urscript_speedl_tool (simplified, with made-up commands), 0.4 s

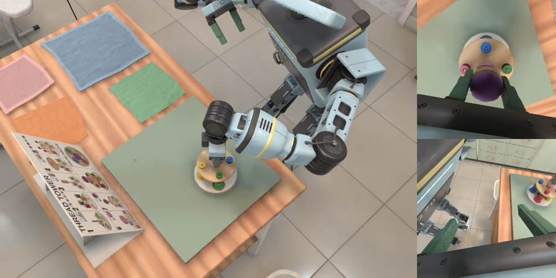R 85 928 963, 50 64 -58, -55 -28 -79, 110. L 29 1040 555, 0 100 0, -1 0 -100, 49. Base. Camera 1202, 0 86 51, 100 0 0

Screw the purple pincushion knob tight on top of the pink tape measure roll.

right: speedl(in_tool([0.000, 0.000, 0.000, 0.00, 0.00, 0.00]), a=5)
right: rq_move(0)
left: speedl(in_tool([-0.002, -0.001, 0.000, 0.00, 0.00, 0.07]), a=5)
left: rq_move(155)
set_base([0.000, 0.000, 0.000])
